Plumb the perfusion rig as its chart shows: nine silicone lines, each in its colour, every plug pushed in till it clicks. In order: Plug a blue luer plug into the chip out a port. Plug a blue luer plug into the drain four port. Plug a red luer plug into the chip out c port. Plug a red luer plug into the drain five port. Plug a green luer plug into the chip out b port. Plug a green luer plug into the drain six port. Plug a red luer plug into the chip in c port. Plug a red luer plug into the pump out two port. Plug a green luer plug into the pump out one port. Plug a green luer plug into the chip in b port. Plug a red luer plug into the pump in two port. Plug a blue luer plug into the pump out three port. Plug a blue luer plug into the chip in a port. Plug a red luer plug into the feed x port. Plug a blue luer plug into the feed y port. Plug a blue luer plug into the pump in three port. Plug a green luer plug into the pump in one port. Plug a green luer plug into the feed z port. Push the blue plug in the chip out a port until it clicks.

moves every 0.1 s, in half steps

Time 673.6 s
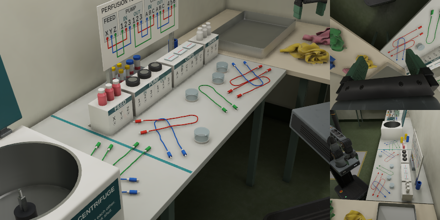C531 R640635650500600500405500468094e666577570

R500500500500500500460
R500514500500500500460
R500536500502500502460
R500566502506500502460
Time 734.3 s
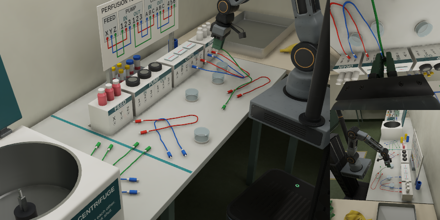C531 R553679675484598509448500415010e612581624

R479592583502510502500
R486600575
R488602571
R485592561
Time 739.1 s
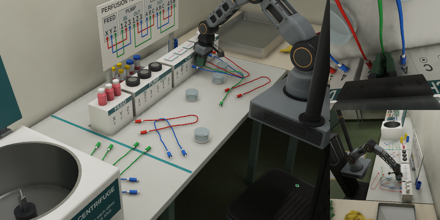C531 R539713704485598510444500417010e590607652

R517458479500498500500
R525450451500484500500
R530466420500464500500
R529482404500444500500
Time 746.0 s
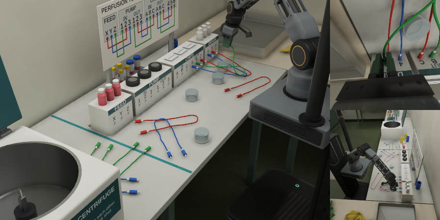C531 R574702734484598509449499414011e609605661

R511566561502518500500
R498554538
R485538525500502500500
R483518515
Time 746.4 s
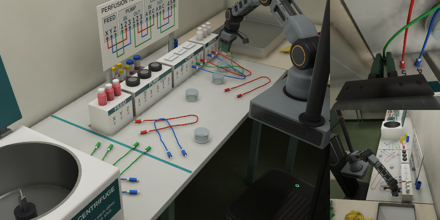C531 R573712742484598510444500417011e607616669

R486506509
hold
hold
R498500500
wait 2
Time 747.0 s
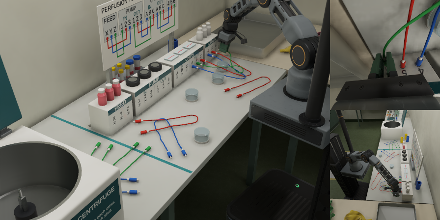C531 R571712742484598510444500417011e606618670

hold
R492502504
R484502509
R481502511
R481500511
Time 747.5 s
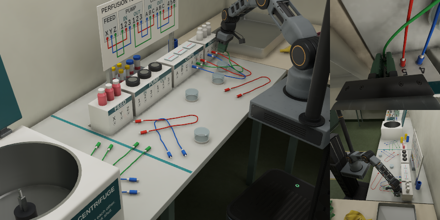C531 R569713744484598510444500417011e605621671

R477500515
R471500518
R471500520
R473500520
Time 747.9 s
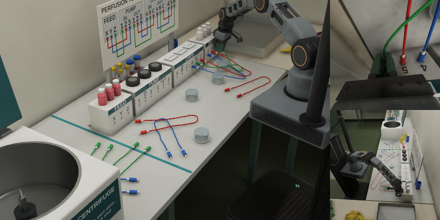C531 R567713745486599508444499417011e603625672

R477500515506500504500
R479500513
R488500507
R498500500
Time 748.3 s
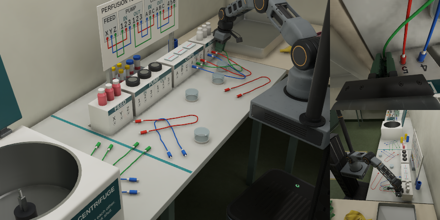C531 R567713745486599509444500417011e603624672

R500500498
R500500498
R500500498
hold
R498500498500500502510
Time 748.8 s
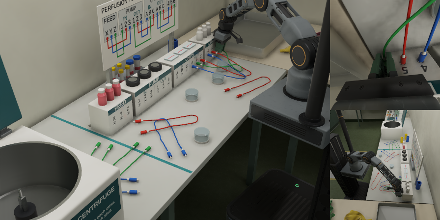C531 R567713745485598511444501417011e603623671

R500500500500500502508
R500496498500500500515
R506480492
R511462481500498500500
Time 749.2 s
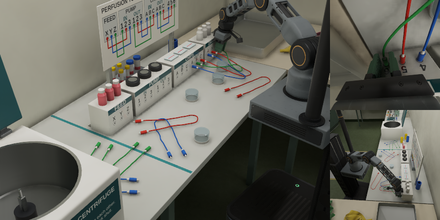C531 R567711745485598511444501417021e604621671

R515456449500490502500
R515464417498480500500
R510480391498468500500
R505494382500458500500
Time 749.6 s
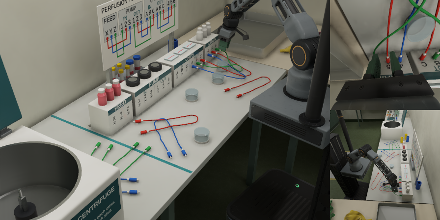C531 R570704729483598509456500410026e607606662

R503502380500450500500
R501504380500444500500
R497504380498440498500
R497504380498440498500
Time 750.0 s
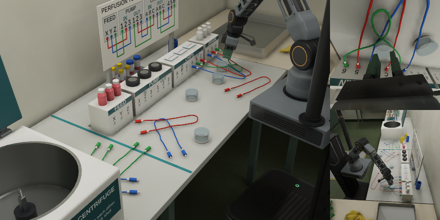C531 R570704704481598502493501400026e608595650

R495506380498442500500
R497508380500442500500
R497508382500446500500
R496508386498452500500
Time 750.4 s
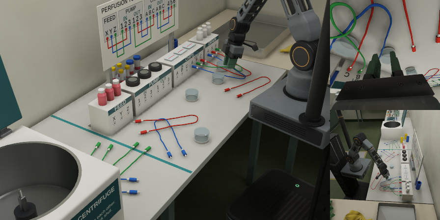C531 R570705682482598495529501404026e608588640

R496510398498460500500
R497510416500470500500
R499508438500482500500
R500506456498492500500
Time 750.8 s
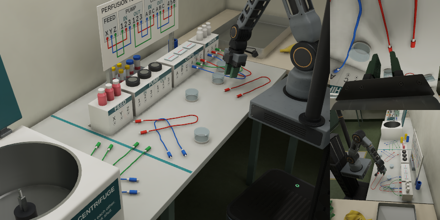C531 R569707662484598491553501415026e607586633

R499506478498496500500
R500506494
R500506500
hold
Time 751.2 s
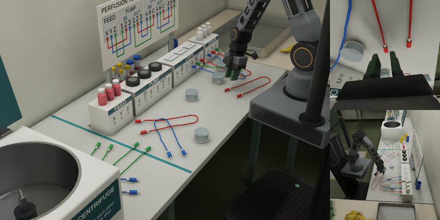C531 R569709658484598489555500417026e606586633

R500500500
hold
hold
R498518498
R496536496
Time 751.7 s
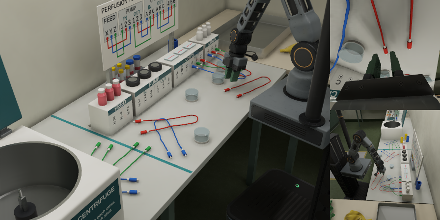C531 R569711658484598489555500417026e605586633

R494550496
R496550496
R496540496
R496526498
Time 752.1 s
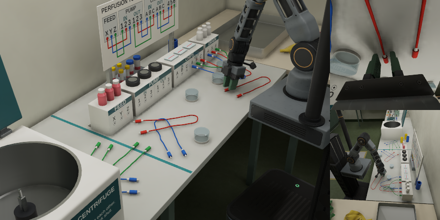C531 R568720657484598489555500417026e599592639

R498516498
R500512500
hold
hold
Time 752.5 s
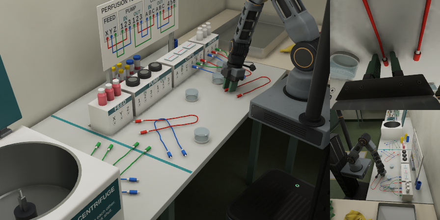C531 R568722657484598489555500417026e597593640

R500504500500502500474
hold
hold
hold
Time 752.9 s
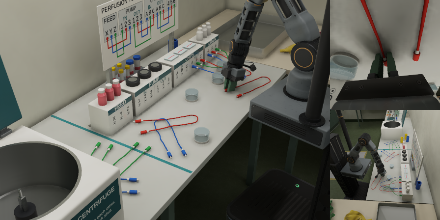C531 R568722657484598489554500416012e597593640

hold
hold
hold
hold
R496484502
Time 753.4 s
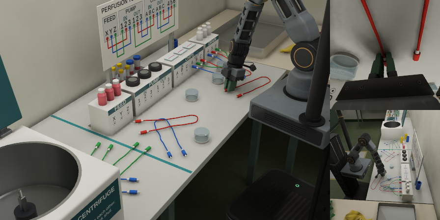C531 R568722657484598489554499416010e597593640

R494458504
R484426509
R473404516500502500500
R461392522500516500500
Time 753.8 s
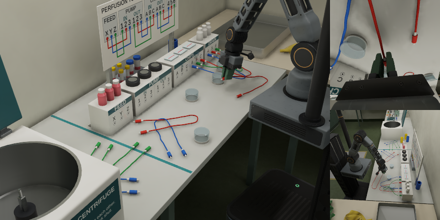C531 R563705660484598490553500415010e604587633

R453392523500532500500
R439404515500550500500
R424422508500562500500
R410452497498570500500
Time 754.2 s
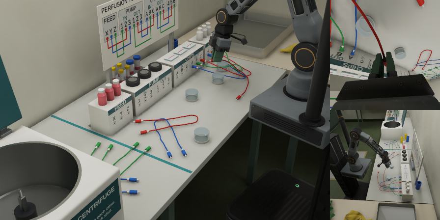C531 R550687663481598497518501402010e610582624

R405484493498574500500
R418526509498574500500
R440558533500572502500
R471580556500566502500
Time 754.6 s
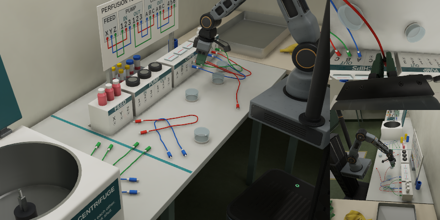C531 R534693666482598506467500406010e599587627

R494588568500558502500
R502582568500540502500
R495570558500522500500
R488552541
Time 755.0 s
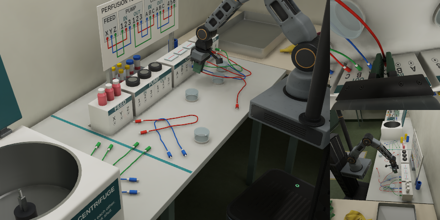C531 R533709679484598510445500417010e589597637

R485534527
R487518517
R489506511
hold
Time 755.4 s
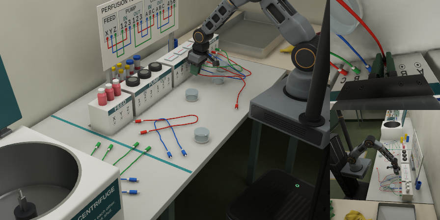C531 R530713682484598510444500417010e585602641

hold
hold
hold
hold
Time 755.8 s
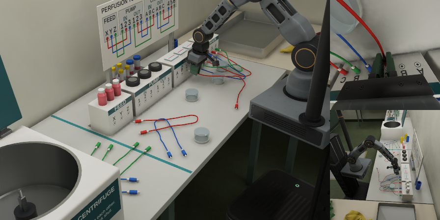C531 R530713682484598510444500417010e585602641

R496500504
R490500507
R487500511
R485500511
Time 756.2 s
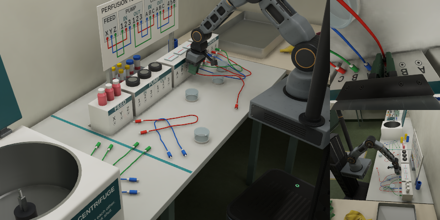C531 R528713683484598510444500417010e585603641

R479500515
R473500518
R471500520
R473500520
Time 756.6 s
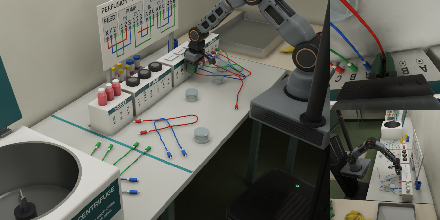C531 R527713684487599508444500417010e583606642

hold
R479498513
R492498504
R502498498
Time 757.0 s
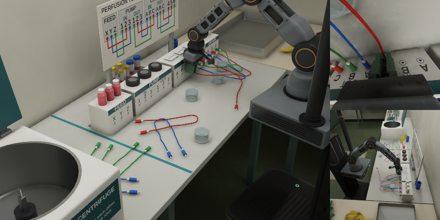C531 R526713685486599509444500417010e583606642

R504498498
R504498498
hold
hold
R502498498500500500510
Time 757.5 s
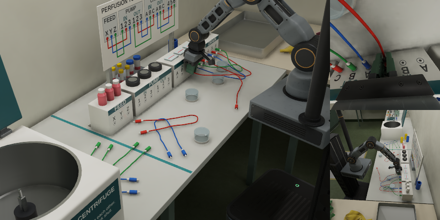C531 R526713685484598510445500417010e583605642

R504494498500500500516
R510476495
R526458493
R558454495
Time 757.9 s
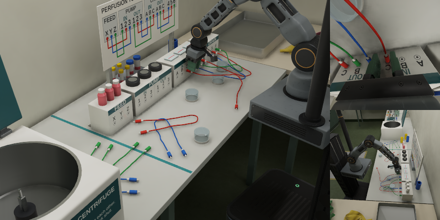C531 R529708684484598510445500417026e586602641

R590464503500496500500
R613470512500492500500
R619476519500490500500
R621476523500490500500
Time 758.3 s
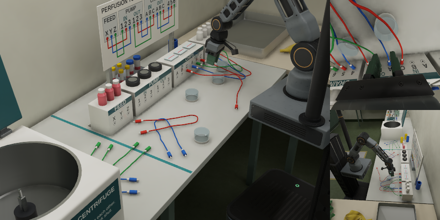C531 R550702686483598510448500414026e600591639

R620472525500488500500
R620472527500488498500
R616476528500490498500
R604482524500492498500
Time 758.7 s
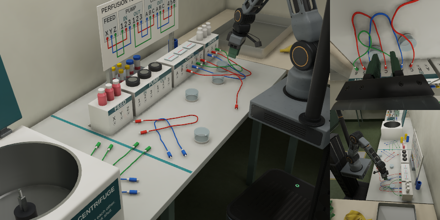C531 R575696691482598509455500411026e614585637

R587488519500494500500
R565492516500496500500
R545498512
R522502507500498498500
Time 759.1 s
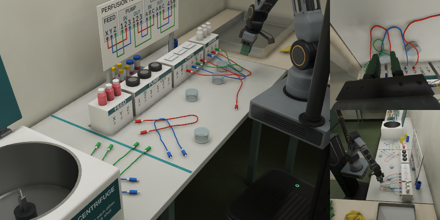C531 R590694695482598508458499409026e620583636

R508506504
R500506502
hold
hold
hold
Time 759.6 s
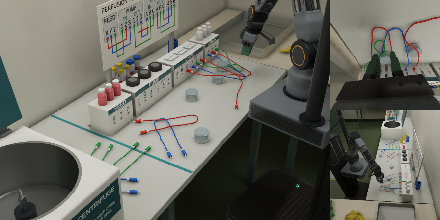C531 R590695695482598508459500409026e620584637

B497500500
B489500500
B476500500
B463500499
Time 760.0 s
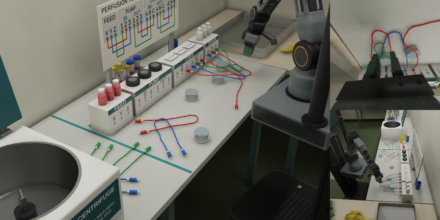C531 R594695692483598508459500409026e623584634

B452500499
B444500499
B438500499
B436500499
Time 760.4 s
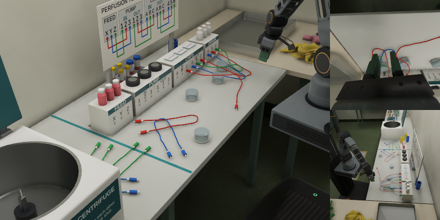C531 R610695676482598508459500409026e640584618

B434500498
B436500498
R500500500 B441500498
B450500499
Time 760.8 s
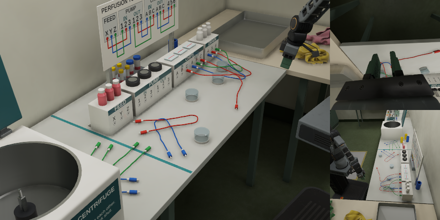C531 R630695657482598508458500409026e659584599

B459500499
B471500500
B483500500
B495500501
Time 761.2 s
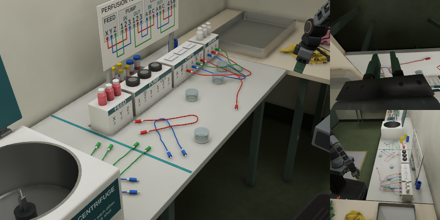C531 R640695648482598508458500409026e668584590

B502500505
B506500512
B508500520
B510500527
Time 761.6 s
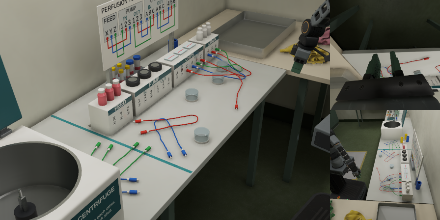C531 R635695648482598507461500408026e666584590

R498500500 B513500533
B516501539
B518501545
B520501550
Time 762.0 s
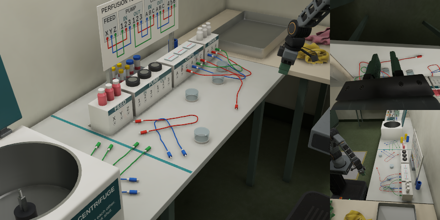C531 R619695645482598505471500404026e657584592

R500500498 B522501555
B525501560
B527502565
B528502570
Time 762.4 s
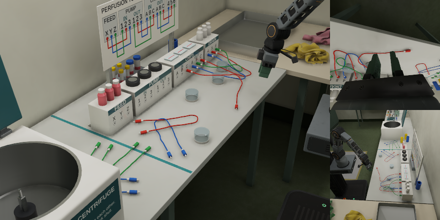C531 R596695638481598502488500401026e642584591

B530502574
B531502575
B532503579
B533503583
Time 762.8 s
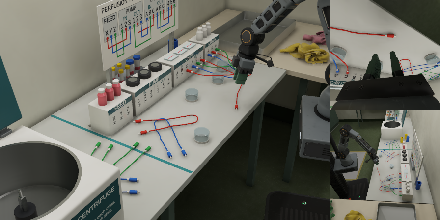C531 R572695625481598498508500400026e623584587

R500500498 B535503584
B536503585
B535503587
B535503587
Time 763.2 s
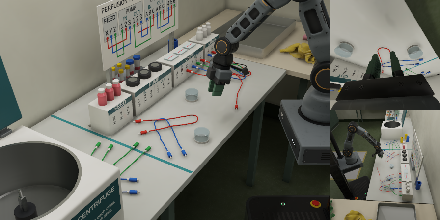C531 R541695598482598493535500406026e604584578

B535503586
B536503586
B535503585
B533503582
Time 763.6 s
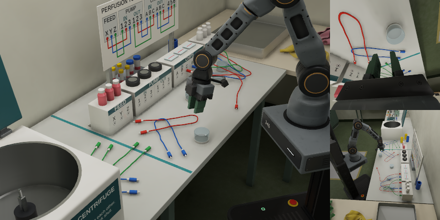C531 R524695571484598489555500417026e587584564

B532503580
B532503576
B531503573
B529503570
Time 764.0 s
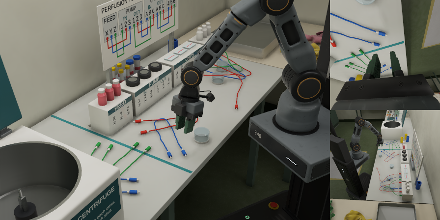C531 R511695536488598485575500434026e575584548

B527503566
B525502562
B523502555
R500498502 B522502552
